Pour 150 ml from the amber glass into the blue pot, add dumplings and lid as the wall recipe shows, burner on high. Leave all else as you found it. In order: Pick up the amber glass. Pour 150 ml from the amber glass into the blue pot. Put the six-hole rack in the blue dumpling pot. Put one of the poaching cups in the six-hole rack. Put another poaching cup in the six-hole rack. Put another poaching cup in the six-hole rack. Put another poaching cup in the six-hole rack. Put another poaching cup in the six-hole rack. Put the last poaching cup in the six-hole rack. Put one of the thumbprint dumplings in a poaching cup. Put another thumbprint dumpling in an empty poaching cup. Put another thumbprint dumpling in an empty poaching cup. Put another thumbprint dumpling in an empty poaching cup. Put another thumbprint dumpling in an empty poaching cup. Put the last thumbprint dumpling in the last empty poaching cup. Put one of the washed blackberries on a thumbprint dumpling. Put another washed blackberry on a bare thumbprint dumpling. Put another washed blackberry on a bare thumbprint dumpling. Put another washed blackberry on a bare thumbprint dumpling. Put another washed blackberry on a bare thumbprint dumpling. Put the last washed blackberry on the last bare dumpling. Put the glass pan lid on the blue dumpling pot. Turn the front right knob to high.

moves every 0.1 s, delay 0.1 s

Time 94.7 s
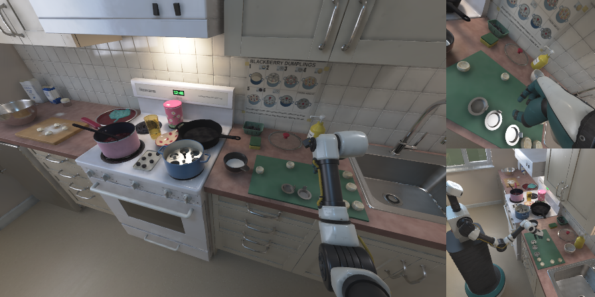C538 R591622373500600500524500597010t515529624i515564625m506543575r490540566l479539560e568614283 E502538

R499511500500503500500
R498525500500506500500
R498540500500508500500
R498547500500507500500
R498545500
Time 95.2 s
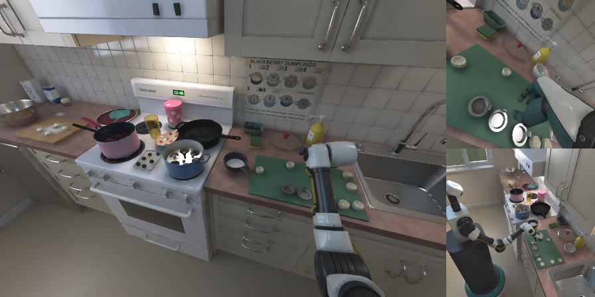C538 R591634374500600500532500595010t515529624i515564625m506543575r490540566l479539560e565617281 E502538

R499538499501502499500
R499529499
R499521499
R499510499500500500500
hold
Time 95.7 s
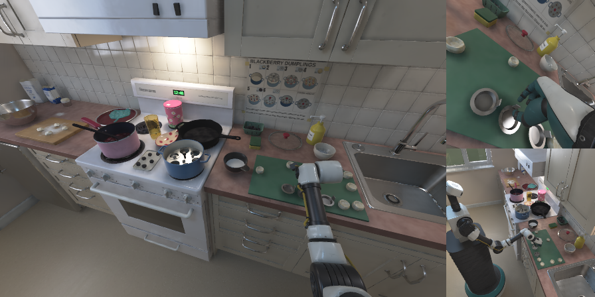C538 R591651374500600500535500594010t515529624i515564625m506543575r490540566l479539560e562621276 E502538

hold
Rt500506500i501495500
hold
Rt500506500i501495500
Rt500505500i500495500
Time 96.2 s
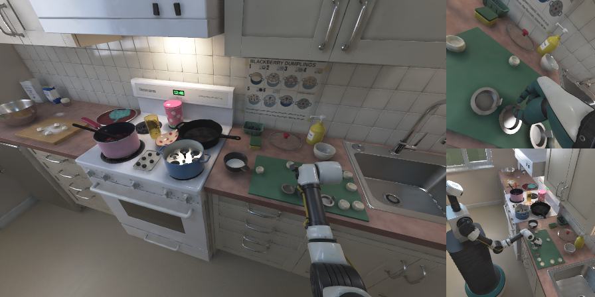C538 R591652374500600500535500594004t515533625i516561626m506543575r490540566l479539560e562621276 E502538

Rt500505500i500495500
Rt500505500i501495500
Rt500505500i501494500
Rt500502499i500497499
Rt501506497i501494497m500500498r500500498l500501498
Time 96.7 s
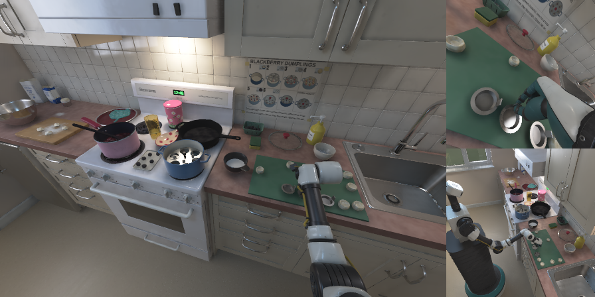C538 R591652374500600500535500594000t515539625i517555626m506543575r490540566l479539560e562621276 E502538

Rt501507497i501493497m500500497r500500497l500500497
Rt500508498i501493498m500500497l501500497
Rm500500497r500500497l501500497
Rm500500497r500500497
Ri501492497m500500497l500500498
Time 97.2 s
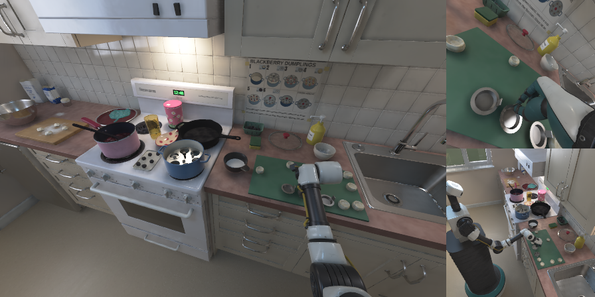C538 R591652374500600500535500594000t515540624i516554626m506543571r490540563l479539556e562621276 E502538

Rt501507497m500500497r500500497l500501498
hold
Ri501493498m500500497r499501498
Rl500501499
R498498499
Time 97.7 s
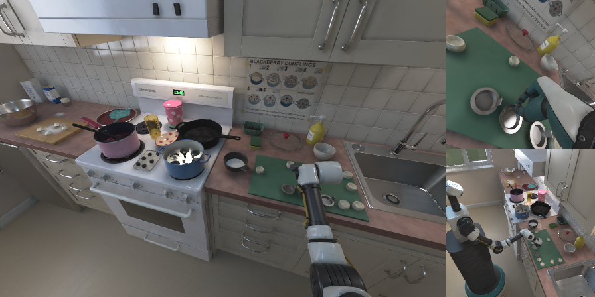C538 R591652374500600500535500594000t515540624i516554626m506544566r490540559l479540553e562621276 E502538

Rm500501499r500501499
hold
hold
R499484500
R499470500
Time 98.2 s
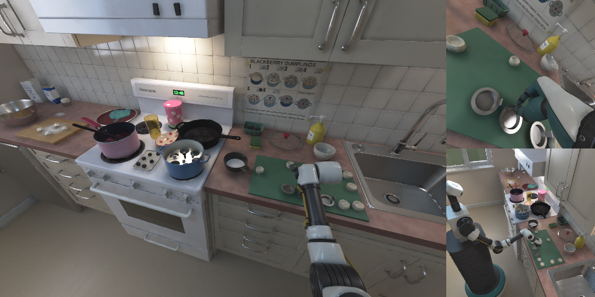C538 R591651374500600500535500594000t515540624i516553626m506544565r490541558l479541552e562622276 E502538

R499455499
R498448499500499500500
R496445502500494500500
R492452505500487500500
R488467509500480500500
